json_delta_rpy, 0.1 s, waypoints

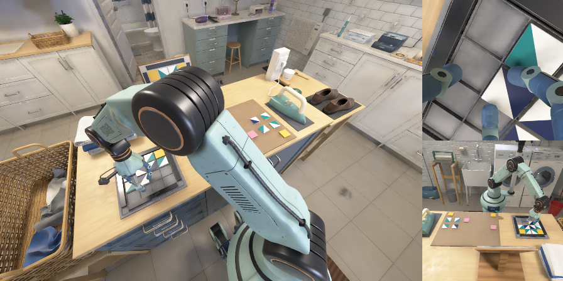R 369 321 37, -26 0 -97, 97 0 -26, 47, tips 0 -41 147, 25 11 150, -25 11 149. Base. Camera 41 174 601, 53 -29 -79, -48 -88 0

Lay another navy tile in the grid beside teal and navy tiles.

{"arm": {"position": {"x": 0.0, "y": 0.1, "z": 0.1}, "rotation": {"roll": -0.3, "pitch": 0.1, "yaw": 0.0}, "grip": 0.24, "thumb": {"thumb_x": 0.0, "thumb_y": 0.2, "thumb_z": 0.0}, "index": {"index_x": -1.0, "index_y": 0.0, "index_z": 0.0}, "middle": {"middle_x": 0.0, "middle_y": 0.0, "middle_z": 1.0}}, "base": {"forward": -0.8, "left": 0.0, "turn_left": 0.0}}
